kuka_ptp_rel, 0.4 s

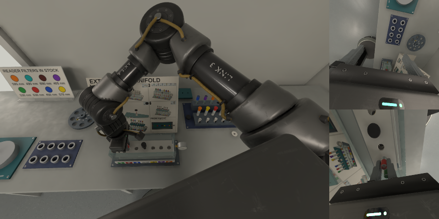R joints 103 -13 -116 105 -59 5 136, 381 50 92, 0 0 -100, -94 34 0, 15. L joints 156 49 -139 112 -83 38 -155, 421 420 380, -1 0 -100, 92 -39 0, 110. Torso joints 777. Base. Head -21 52. Camera 121 -27 626, 57 -22 -79, -36 -93 0

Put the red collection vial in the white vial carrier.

R: PTP_REL {A1 -0.67, A2 -0.01, A3 -0.51, A4 -0.43, A5 0.18, A6 -0.44, A7 -0.45}
R: GRIP(11.5)
L: PTP_REL {A1 -0.21, A2 -0.15, A3 -0.04, A4 -0.29, A5 0.07, A6 0.00, A7 -0.15}
